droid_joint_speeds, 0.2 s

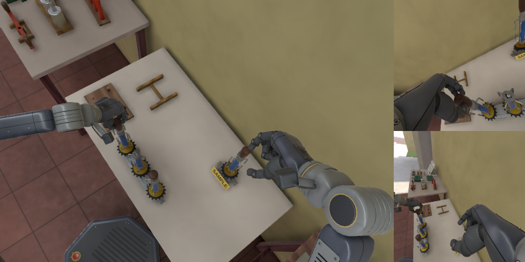R joints 58 79 -50 91 100 -91 12, 475 -211 1392, -21 37 -90, 87 49 0, 24, tips 15 20 124, 15 74 125, 7 43 74, -10 40 66, -22 39 60. L joints 77 44 -109 111 16 -64 45, 443 202 1057, 0 0 -100, -100 2 0, 20, tips 16 -29 124, 26 -63 125, 5 -65 125, -10 -40 59, -21 -40 54. Torso joints 828. Base. Camera 232 -172 1946, 37 15 -92, 59 -80 10

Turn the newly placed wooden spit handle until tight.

[0.00, 0.00, 0.00, -0.01, 0.00, 0.00, 0.00, 0.75, 0.000, 0.000, 0.000, 0.000, 0.000, 0.000, 0.000, 0.000, 0.000, 0.000, 0.000, 0.000, 0.000, 0.000, 0.000, -0.15, 0.97, -0.16, -0.30, 1.70, 1.22, -1.66, 0.95, 0.000, 0.000, 0.000, 0.000, 0.000, 0.000, 0.000, 0.000, 0.000, 0.000, -0.005, -0.006, -0.002, -0.005, -0.006, 0.000, 0.000, 0.000, 0.00]
